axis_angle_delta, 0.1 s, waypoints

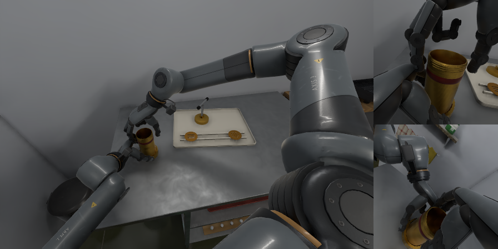R 529 -117 927, 0 -2 -100, 35 94 -2, 70, tips 17 3 123, 28 91 124, 6 89 125, -13 41 61. L 528 -111 842, -4 -72 -69, -99 9 -5, 63, tips 17 -6 124, 27 -82 125, 6 -89 125, -14 -43 57. Base. Head -32 42. Camera 120 -45 1331, 63 -39 -67, -53 -85 0

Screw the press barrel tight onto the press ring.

right position: 0.0 0.1 0.0; rotation: 0.02 -0.01 1.00 25.0; gripper: 6.8; thumb: 0.0 0.2 0.0; index: 0.0 -0.1 0.0; middle: 0.0 0.0 0.0; ring: 0.0 -0.1 0.4
left position: 0.0 0.0 -0.2; rotation: 0.47 0.87 -0.13 0.6; gripper: 4.9; thumb: 0.5 -4.0 -0.8; index: -0.1 1.6 -0.2; middle: -0.1 2.4 -0.5; ring: 0.0 0.0 0.0
base: 0.0 0.0 0.0
head: 0.7 0.0
